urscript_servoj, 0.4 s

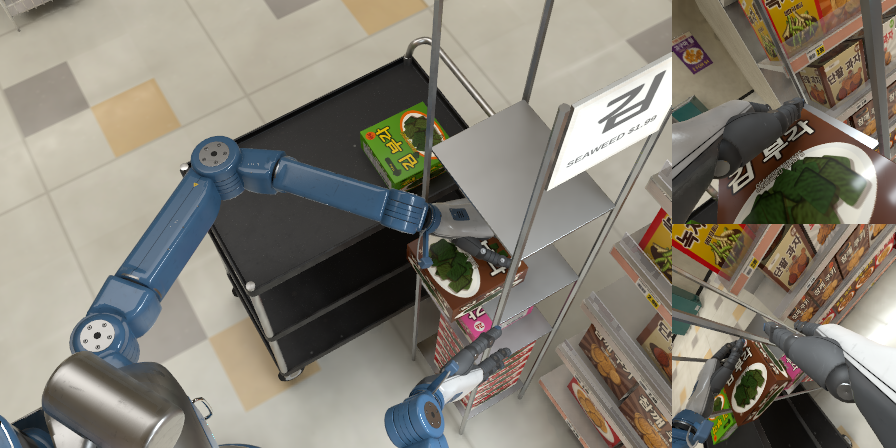R joints 95 53 -83 129 -119 61 -16, 693 -42 1181, 33 88 -33, 63 -47 -62, 66, tips 98 125 123, 48 204 137, 8 221 141, -33 210 133, -70 175 117. L joints 86 40 -81 95 59 -56 51, 886 99 1057, 15 -20 -97, -96 22 -19, 15, tips 97 -124 123, 42 -156 170, 8 -166 180, -26 -156 172, -59 -133 149. Torso joints 342. Camera 308 -475 2728, 18 43 -88, 87 -49 -6
servoj([1.6559, 0.9302, -1.4461, 2.2541, -2.0683, 1.0641, -0.2842]) # right
rq_move(131) # right
set_thumb([0.098, 0.125, 0.123]) # right
set_index([0.048, 0.204, 0.137]) # right
set_middle([0.008, 0.221, 0.141]) # right
set_ring([-0.033, 0.210, 0.133]) # right
set_little([-0.070, 0.175, 0.117]) # right
servoj([1.5087, 0.6927, -1.4142, 1.6515, 1.0316, -0.9738, 0.8904]) # left
rq_move(227) # left
set_thumb([0.097, -0.124, 0.123]) # left
set_index([0.042, -0.156, 0.170]) # left
set_middle([0.008, -0.166, 0.180]) # left
set_ring([-0.026, -0.156, 0.172]) # left
set_little([-0.059, -0.133, 0.149]) # left
set_torso([0.342])

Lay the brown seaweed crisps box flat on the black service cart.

servoj([1.6675, 0.9288, -1.4448, 2.2508, -2.0547, 1.0673, -0.2874]) # right
set_thumb([0.097, 0.125, 0.123]) # right
set_index([0.048, 0.207, 0.132]) # right
set_middle([0.008, 0.223, 0.139]) # right
servoj([1.5438, 0.6910, -1.3964, 1.6437, 1.0682, -1.0040, 1.0252]) # left
rq_move(164) # left
set_thumb([0.098, -0.124, 0.123]) # left
set_index([0.046, -0.190, 0.150]) # left
set_middle([0.008, -0.204, 0.159]) # left
set_ring([-0.030, -0.189, 0.154]) # left
set_little([-0.066, -0.160, 0.133]) # left
set_torso([0.336])
